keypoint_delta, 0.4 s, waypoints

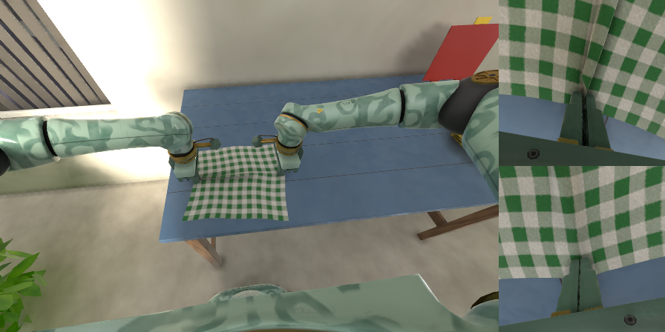R 104 496 332, -1 100 -1, -11 1 99, 0. L -171 496 307, 0 100 1, 11 1 -99, 3. Base. Head -7 54. Camera 509, 0 81 58, 100 0 0

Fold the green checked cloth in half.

R499497499507500460498501539 L500503501500499494499499503 B500500500 E500499
